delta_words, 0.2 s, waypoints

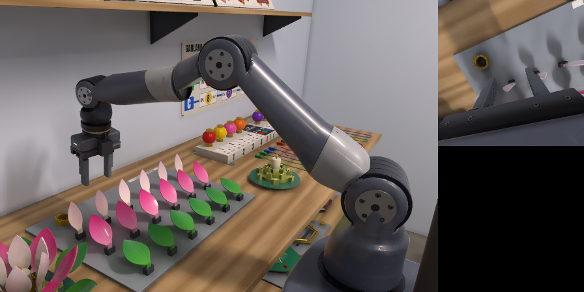R -299 404 853, -9 99 8, 61 0 79, 56. Base. Camera 525, 1 34 94, 100 -4 0

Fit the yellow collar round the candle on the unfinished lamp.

R left 50 down 24 near 27 ccw 4 B500500500
